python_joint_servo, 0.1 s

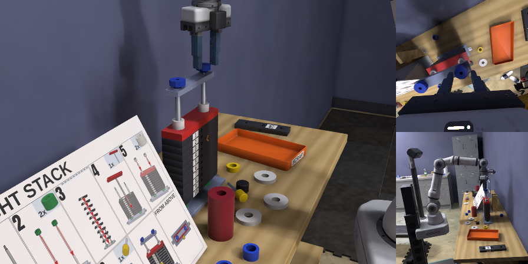R joints 17 11 88 0 80 -163, 527 -142 1146, 0 -1 -100, -55 -83 0, 42. Torso joints 439. Camera 347 801 1378, 19 -90 -39, -98 -21 0
arm.servo_j([0.294, 0.197, 1.541, -0.004, 1.397, -2.852])
arm.gripper.move(0.042)
torso.move(0.439)

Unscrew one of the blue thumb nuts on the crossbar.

arm.servo_j([0.293, 0.200, 1.538, -0.008, 1.400, -2.394])
